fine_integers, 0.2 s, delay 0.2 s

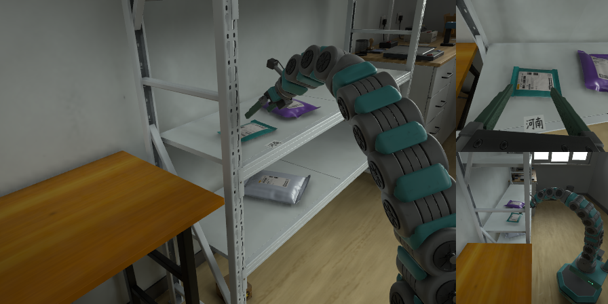R 292 -605 899, 43 -63 -64, -83 -56 0, 80. Camera 418 423 1244, -2 -91 -42, -100 4 -5
29206,-60473,89861,22423,-11846,10420,8000

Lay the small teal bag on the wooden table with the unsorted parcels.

30224,-62909,87732,22261,-12058,10336,8000
